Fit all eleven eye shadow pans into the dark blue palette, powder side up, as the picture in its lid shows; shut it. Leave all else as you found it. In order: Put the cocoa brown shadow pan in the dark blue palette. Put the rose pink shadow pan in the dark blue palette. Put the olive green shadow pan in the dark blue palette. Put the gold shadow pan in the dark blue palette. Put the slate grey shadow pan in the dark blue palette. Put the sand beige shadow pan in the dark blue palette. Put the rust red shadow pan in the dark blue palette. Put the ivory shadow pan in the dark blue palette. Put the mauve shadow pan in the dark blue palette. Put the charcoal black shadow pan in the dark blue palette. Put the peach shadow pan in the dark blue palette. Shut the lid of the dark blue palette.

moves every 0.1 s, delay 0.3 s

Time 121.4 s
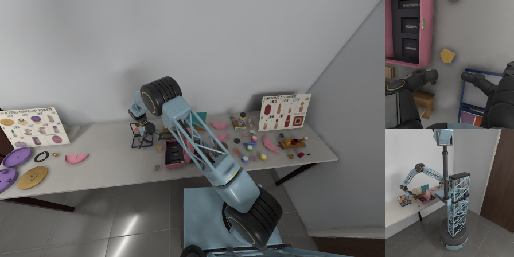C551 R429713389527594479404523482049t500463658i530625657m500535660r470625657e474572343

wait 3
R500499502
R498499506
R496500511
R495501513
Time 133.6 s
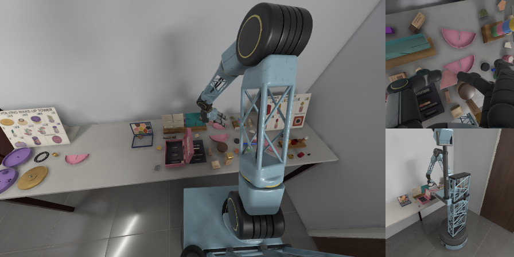C551 R535683414526594523595480476032t500471658i530606671m500526660r470606670e545526334

R429485494499507499500
R429491492499507499500
R429497490499507499500
R429504487500507499500e460519509
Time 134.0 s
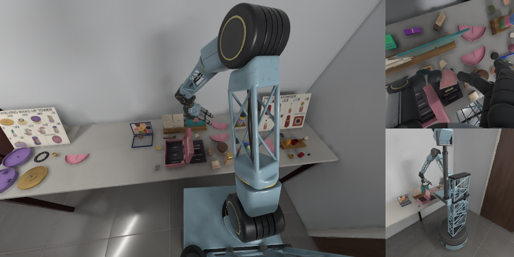C551 R511674413529594519593478469032t500471658i530606671m500526660r470606670e533526333

R431510485500506500500e458521508
R433518485501506501500e457524508
R434524485501505501500
R435529487502505502500
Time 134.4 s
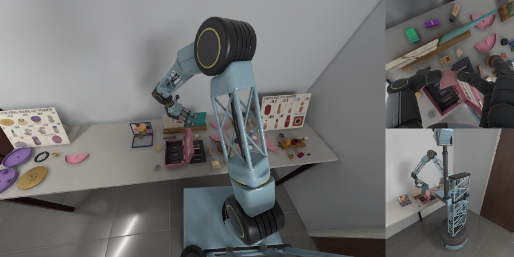C551 R478672409532594514588476459032t500471658i530606671m500526660r470606670e519533337

R436533488502505502500
R438535490503505502500
R438536491503505502500e454541503
R438537492503506503500e454543500
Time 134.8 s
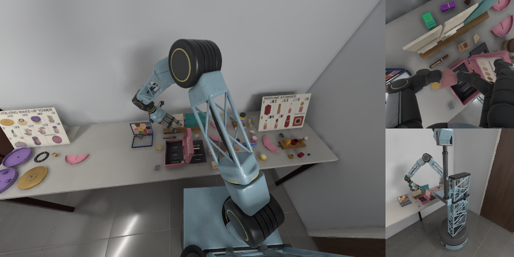C551 R451680403533594513585477452032t500471658i530606671m500526660r470606670e502544340

R438537493503506503500
R439537495503507502500
R439538496503507502500
R445537496503507502500
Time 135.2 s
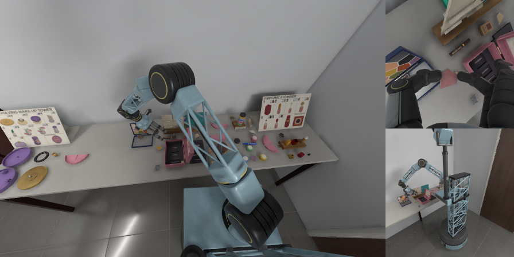C551 R426695399532594513581481444032t500471658i530606671m500526660r470606670e483560342

R454533498502506502500e473555501
R467526500502505502500e482545503
R480518502e489529501
R491509501501501501500
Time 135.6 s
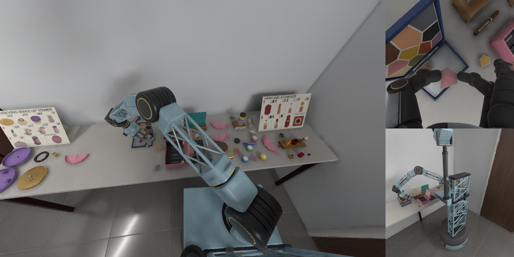C551 R402710397532594513575484436032t500471658i530606671m500526660r470606670e466583342

R497503500t500502499m500496498
Rt500502500i500502499r500502499
Ri500503498r500503499
Ri500503498r500503498
